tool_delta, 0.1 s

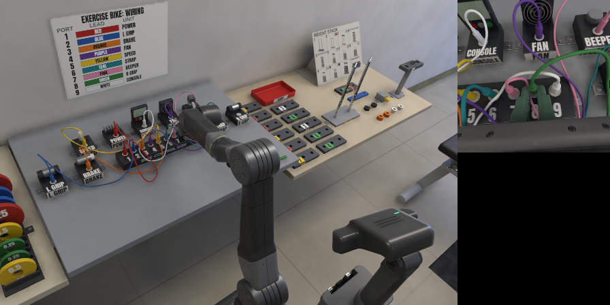R -71 914 1095, -40 75 52, 80 1 60, 10. Base. Camera 974, 8 68 73, 99 -12 0

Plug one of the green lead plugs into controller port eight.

R492500509500498500490 B500500500
